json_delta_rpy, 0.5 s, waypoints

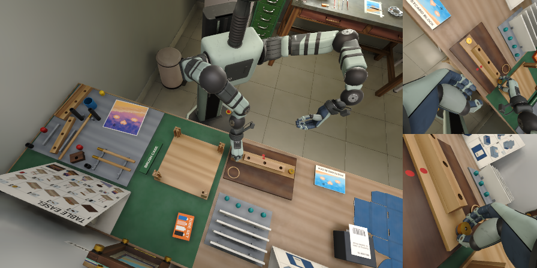R 464 -113 44, -1 0 -100, 97 -25 -1, 20, tips 12 22 104, 20 55 105, 5 54 104, -8 34 52. L 474 140 244, -32 -91 -28, -39 -14 91, 20, tips 12 -23 105, 18 -55 105, 4 -55 105, -10 -56 102. Base. Camera 687 -414 962, -38 17 -91, 34 94 3

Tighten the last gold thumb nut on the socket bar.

{"right": {"position": {"x": -0.9, "y": 1.3, "z": 1.6}, "rotation": {"roll": -0.3, "pitch": -0.5, "yaw": -52.9}, "grip": 0.06, "thumb": {"thumb_x": 0.5, "thumb_y": 2.4, "thumb_z": -0.6}, "index": {"index_x": 0.0, "index_y": -1.1, "index_z": -0.7}, "middle": {"middle_x": 0.0, "middle_y": -1.0, "middle_z": -1.0}, "ring": {"ring_x": 0.0, "ring_y": 0.0, "ring_z": -2.0}}, "left": {"position": {"x": -0.4, "y": 1.4, "z": -0.2}, "rotation": {"roll": -0.1, "pitch": 0.0, "yaw": 0.0}, "thumb": {"thumb_x": -0.2, "thumb_y": -0.1, "thumb_z": 0.0}, "index": {"index_x": 0.0, "index_y": -0.2, "index_z": 0.0}, "middle": {"middle_x": 0.0, "middle_y": 0.6, "middle_z": 0.0}, "ring": {"ring_x": 0.0, "ring_y": 0.1, "ring_z": 0.0}}, "base": {"forward": -0.1, "left": -0.1, "turn_left": 0.0}}
